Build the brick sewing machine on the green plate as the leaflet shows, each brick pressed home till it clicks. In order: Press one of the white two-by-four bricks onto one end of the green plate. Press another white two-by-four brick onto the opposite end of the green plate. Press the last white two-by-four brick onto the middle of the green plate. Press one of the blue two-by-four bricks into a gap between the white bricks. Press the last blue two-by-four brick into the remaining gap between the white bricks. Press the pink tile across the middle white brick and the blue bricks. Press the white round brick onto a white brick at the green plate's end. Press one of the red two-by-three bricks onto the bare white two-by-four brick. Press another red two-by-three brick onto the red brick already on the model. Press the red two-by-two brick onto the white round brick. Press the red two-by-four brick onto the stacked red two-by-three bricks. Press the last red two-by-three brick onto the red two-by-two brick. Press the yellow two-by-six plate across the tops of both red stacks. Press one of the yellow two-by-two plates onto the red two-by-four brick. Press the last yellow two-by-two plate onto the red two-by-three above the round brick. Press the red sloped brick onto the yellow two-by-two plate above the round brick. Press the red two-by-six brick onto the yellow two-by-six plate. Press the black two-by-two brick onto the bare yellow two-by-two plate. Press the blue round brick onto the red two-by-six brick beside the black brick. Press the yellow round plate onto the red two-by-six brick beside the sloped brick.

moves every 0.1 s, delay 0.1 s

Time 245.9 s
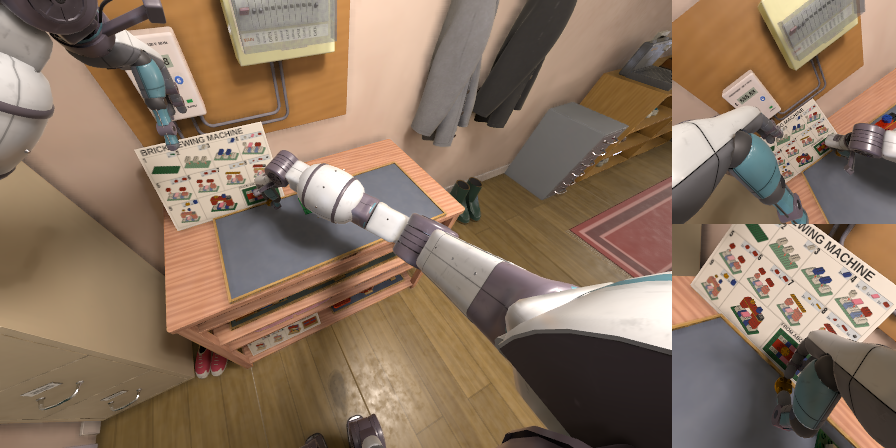C552 R440668412499600500439500580012t524535633i526580635m509555583e553622330 L418567364500600499532499405119t522514652i530370654m506370654e356570270

R535465509499515499500t501504499i501496499m500501498
R541471511499515499500t501505498m500501498
R544476512499515499500i501495498m500501498
R546479513500515499500t501506498i501494498m500500498
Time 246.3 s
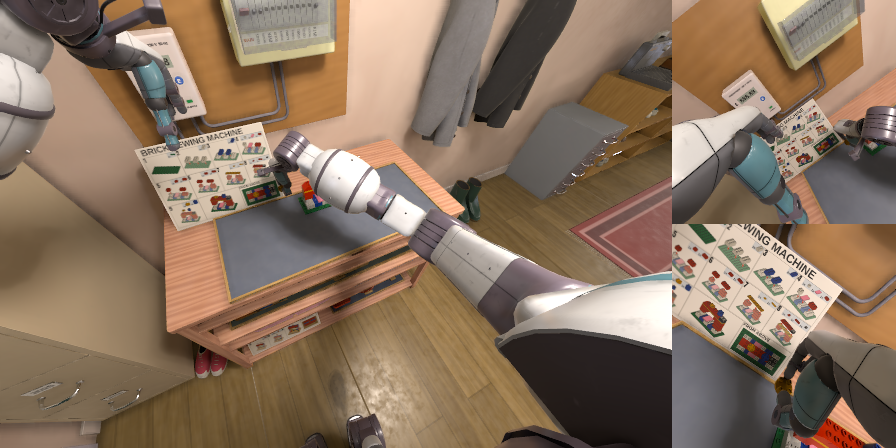C552 R456655417500600500459500591012t525535633i526580635m509556580e563620331 L418567364500600499532499405119t522514652i530370654m506370654e355570270

R546480513500515499500t501507497i501493497
R547486512500515499500e524496499
R545493512499515499500t500508497e523496498
R533505509499511499500
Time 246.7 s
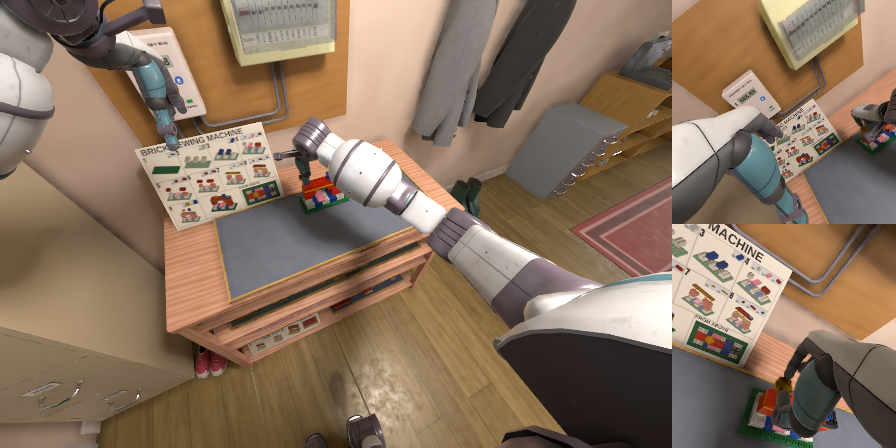C551 R476649422500600500480500598012t525535633i526580635m509555579e574619330 L418567364500600499532499405119t522514652i530370654m506370654e355570270

R516514505500505499500
R505514501
hold
R500500500
